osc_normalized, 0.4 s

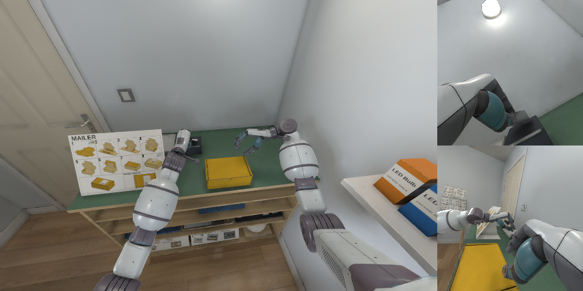R 721 -248 1021, -11 58 -81, 55 71 44, 30, tips 21 33 153, 30 83 154, 6 83 155. L 870 27 1023, 77 -19 -61, -61 7 -79, 0, tips 22 -46 153, 26 -61 154, 9 -55 79. Base. Camera 151 -16 1529, 77 -14 -62, -18 -98 0

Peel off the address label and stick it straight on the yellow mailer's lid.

[0.000, 0.000, 0.000, 0.000, 0.000, 0.000, 0.49, 0.000, 0.000, 0.000, 0.000, 0.000, 0.000, 0.000, 0.000, 0.000, 0.022, -0.002, 0.205, 0.000, 0.000, 0.000, 1.00, 0.000, 0.000, 0.000, -0.004, -0.011, -0.001, 0.000, 0.000, 0.000, 0.000, 0.000, 0.000]
